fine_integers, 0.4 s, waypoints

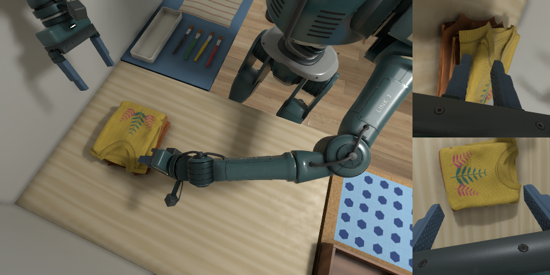R 559 -287 260, 9 46 -88, 85 42 30, 101. L 622 -88 87, 34 -74 -58, 24 -53 81, 26. Base. Camera 631 146 684, -29 -25 -93, -68 74 1
55925,-28745,26037,-14607,-25126,-6802,10103,62244,-8812,8743,21486,4692,2379,2627,0,0,0

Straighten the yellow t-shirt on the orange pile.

55922,-28746,26039,-14612,-25134,-6817,10103,62973,-10357,7961,21482,4701,2398,2627,-11,-5,-3
